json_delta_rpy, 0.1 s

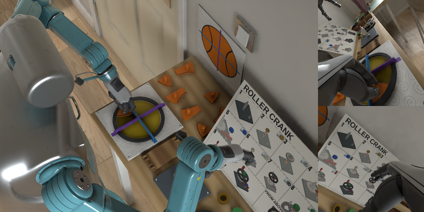R 476 -263 234, 0 0 -100, 100 0 0, 96, tips 15 -12 123, 21 106 124, 4 106 125. L 301 148 34, 2 -3 -100, -45 89 -4, 6, tips 15 -36 124, 21 -57 126, 4 -57 126. Camera 130 -782 1576, 16 49 -86, 93 -37 -4

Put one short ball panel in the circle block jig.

{"left": {"position": {"x": 0.0, "y": -0.1, "z": 0.5}, "thumb": {"thumb_x": 0.0, "thumb_y": 1.5, "thumb_z": 0.5}, "index": {"index_x": 0.0, "index_y": -1.6, "index_z": 0.5}, "middle": {"middle_x": -0.1, "middle_y": -1.5, "middle_z": 0.9}}}
